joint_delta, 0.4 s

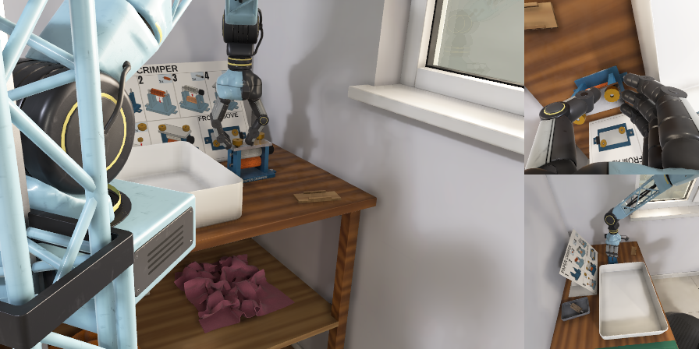R joints 9 47 24 87 -23 50 -96, 807 87 121, 0 0 -100, -49 87 0, 36, tips 0 -31 176, 30 29 178, 0 29 178, -30 28 178. Torso joints 474. Camera -387 -409 522, 88 31 -36, 35 -94 4

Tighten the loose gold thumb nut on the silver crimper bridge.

R553521587502413521171490t500505500i500496500m500495500r500495500
